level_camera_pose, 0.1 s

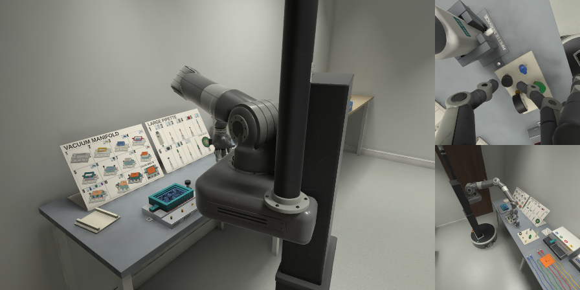R 10 600 1357, 0 100 1, 31 1 -95, 37, tips 0 -31 176, 30 125 157, 0 29 178, -30 124 157. Base. Camera 1467, 0 34 94, 100 1 0
R502650589500600501531501405037t500500500i500500500m500500500r500500500 B500500500

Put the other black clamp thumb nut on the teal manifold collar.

R503653589500600501531501405037r500500501
